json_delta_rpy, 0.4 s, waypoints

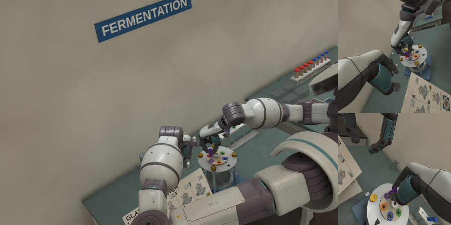R 607 72 268, 1 -3 -100, 90 43 0, 3, tips 24 41 153, 25 74 155, 9 55 79. L 580 243 332, 0 1 -100, -67 74 1, 30, tips 22 -33 153, 34 -84 155, 9 -83 154. Base. Camera -386 929 1378, 70 -46 -55, -61 -78 -12

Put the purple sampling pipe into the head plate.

{"right": {"position": {"x": -0.6, "y": -0.4, "z": -31.2}, "rotation": {"roll": 0.2, "pitch": -0.1, "yaw": 0.0}, "grip": 0.00, "thumb": {"thumb_x": 1.6, "thumb_y": 21.8, "thumb_z": -7.9}, "index": {"index_x": 2.9, "index_y": -21.3, "index_z": -8.2}, "middle": {"middle_x": 0.0, "middle_y": 0.0, "middle_z": -0.1}}, "left": {"position": {"x": 0.1, "y": 0.1, "z": 0.2}, "thumb": {"thumb_x": -0.2, "thumb_y": 0.1, "thumb_z": 0.0}, "index": {"index_x": -0.7, "index_y": -0.4, "index_z": 0.5}, "middle": {"middle_x": -0.6, "middle_y": 0.0, "middle_z": -0.2}}, "base": {"forward": 0.0, "left": -0.1, "turn_left": 0.0}}
